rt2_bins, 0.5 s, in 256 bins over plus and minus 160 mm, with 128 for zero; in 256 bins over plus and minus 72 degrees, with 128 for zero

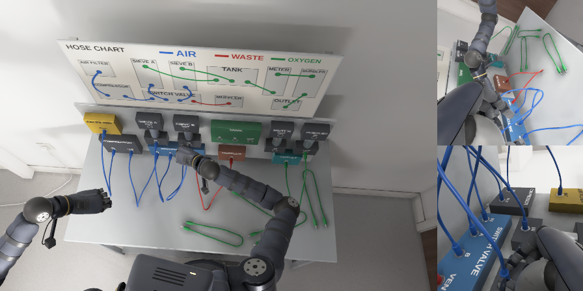R 609 -84 217, 71 -16 -68, 22 98 -1, 2, tips 16 33 124, 16 55 125, 7 45 63, -10 43 56, -22 42 51. L 406 226 370, 42 -8 -90, 18 98 0, 18, tips 15 -23 125, 15 -71 125, 6 -43 74, -10 -41 66, -21 -39 60. Base. Camera 54 -120 1442, 41 -7 -91, -18 -98 -1

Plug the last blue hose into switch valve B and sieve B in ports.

0 135 124 127 128 127 129 255 128 128 128 128 128 128 128 128 128 128 128 128 128 128 128 128 128 128 128 128 128 206 128 128 128 128 128 128 128 128 128 128 128 128 128 128 128 128 128 128
